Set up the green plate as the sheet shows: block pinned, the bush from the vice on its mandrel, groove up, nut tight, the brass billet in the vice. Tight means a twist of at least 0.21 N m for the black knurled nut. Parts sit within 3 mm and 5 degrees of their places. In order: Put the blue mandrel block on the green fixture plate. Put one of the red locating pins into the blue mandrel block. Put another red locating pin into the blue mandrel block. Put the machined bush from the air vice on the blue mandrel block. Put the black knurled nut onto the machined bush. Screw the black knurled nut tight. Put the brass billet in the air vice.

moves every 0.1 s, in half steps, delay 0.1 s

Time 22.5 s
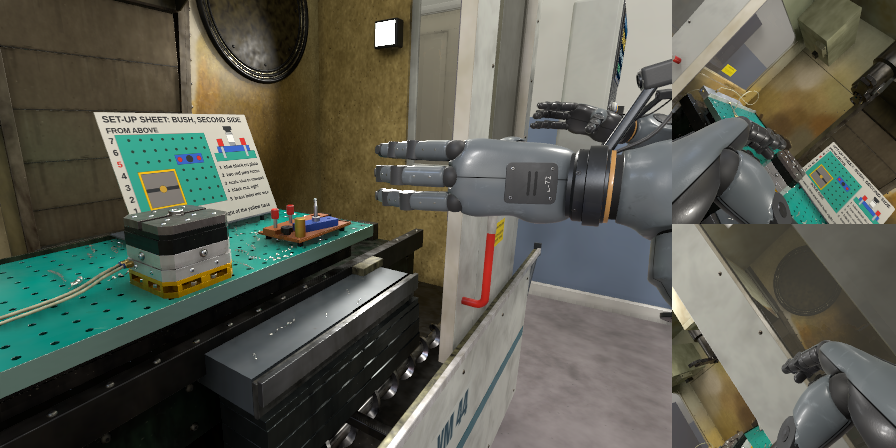C515 R623500470415510449449467579096t517487622i529606624m506607625r482607621e726553421 L527513355466507594594502534096t517513622i529394624m506393625r482393621e647532291

hold
R500504500 L500504500
R500518500e500518500 L500518500e500518500
R500534500e500536502 L500534500e500534498
R500546500e500544498 L500546500e501546504
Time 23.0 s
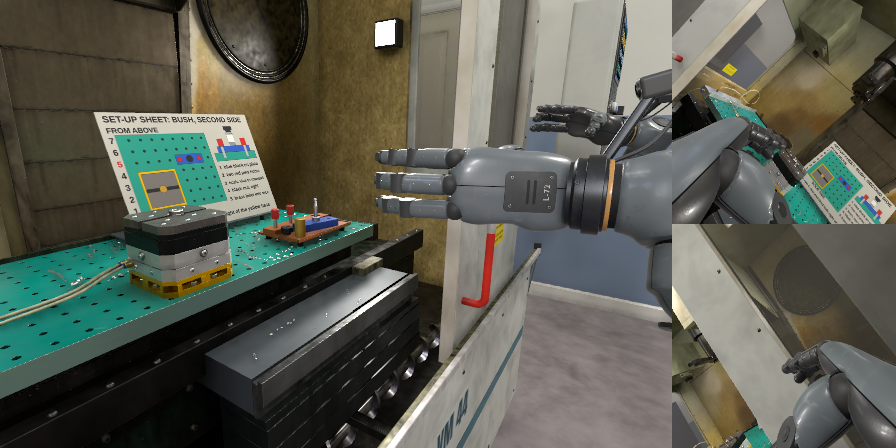C515 R623503470415510449449467579096t517487622i529606624m506607625r482607621e726554420 L527516355466507594594502534096t517513622i529394624m506393625r482393621e647534291

R500550500e499542492 L500550500e504550512
R500548500e499540494 L500548500e503548508
R500542500e500540500 L500542500e500542500
R500540500e500542502 L500540500e500540498
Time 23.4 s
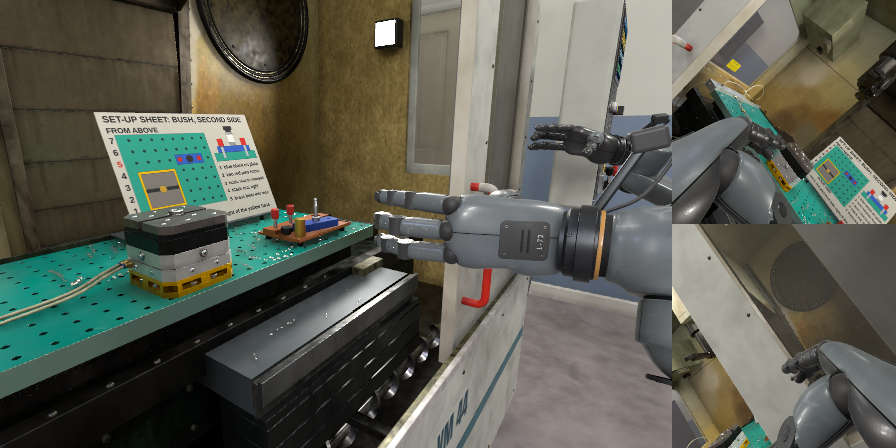C515 R623513470415510449449467579096t517487622i529606623m506607625r482607621e726563419 L527525355466507594594502534096t517513622i529394624m506393625r482393621e647544293

R500540500e500542502 L500538500e499540496
R500532500e501542510 L500530500e496532488
R500516500e502528512 L500516500e496518486
Le499504492
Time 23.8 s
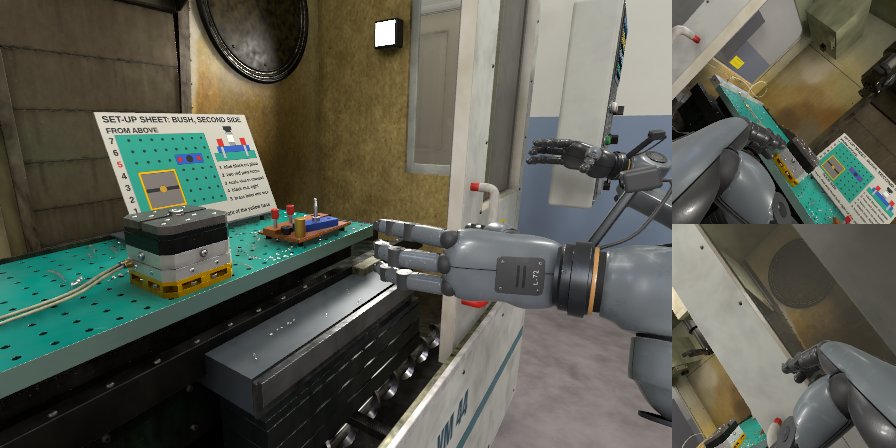C515 R623521470415510449449467579096t517487622i529606624m506607625r482607621e726573420 L527534355466507594594502534096t517513622i529394624m506393625r482393621e647553292

hold
L500502500
hold
hold
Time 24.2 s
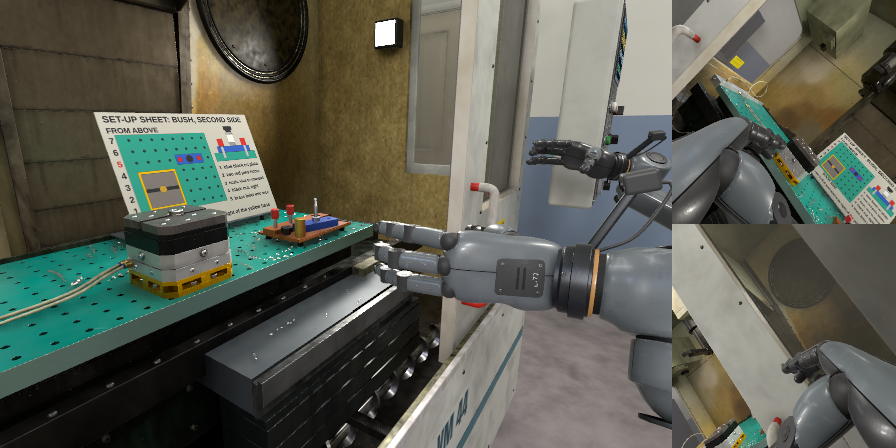C515 R623521470415510449449467579096t517487622i529606623m506607625r482607621e726574421 L527534355466507594594502534096t517513622i529394624m506393625r482393621e646553291

hold
Lr501513502
Lr504545493
Lr505560469
Lr503546451
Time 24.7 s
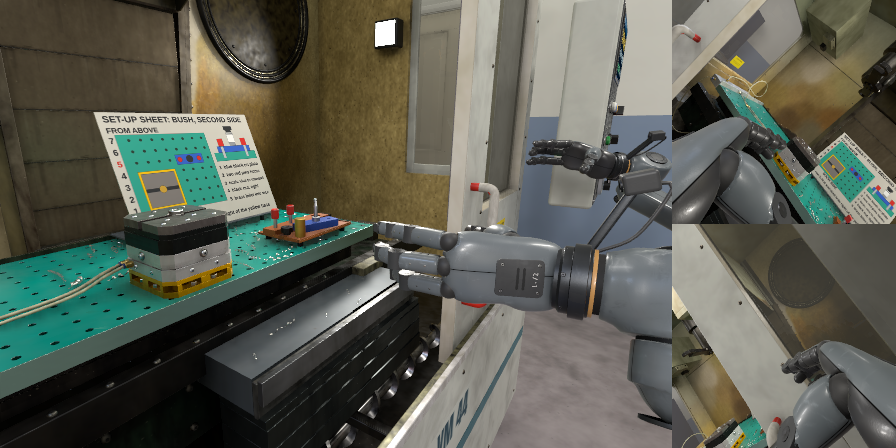C515 R623521470415510449449467579096t517487622i529606624m506607625r482607621e726574421 L527534355466507594594502534096t517513622i529394624m506393625r485427619e647553291

Lr501520457
hold
Lr500501492
Lr500500497
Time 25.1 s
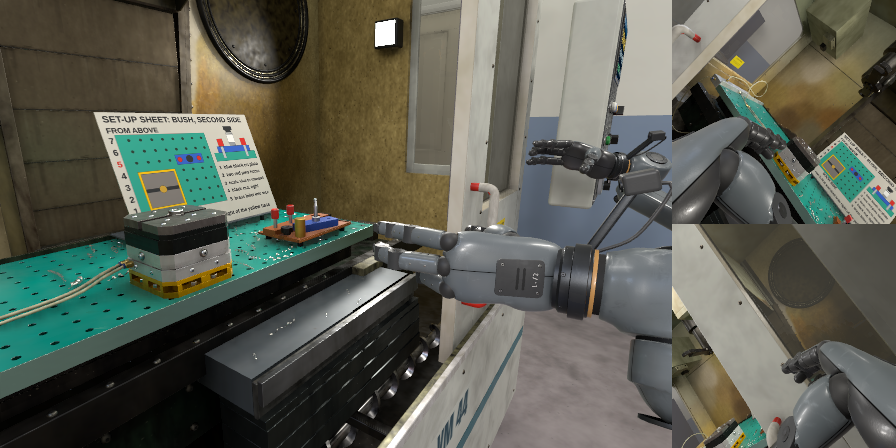C515 R623521470415510449449467579096t517487622i529606623m506607625r482607621e726574421 L527534355466507594594502534096t517513622i529394624m506393625r487460569e647553291

R498516498497498496500
R492566485488490484500
R489642461473478463500
R502710425458466447500
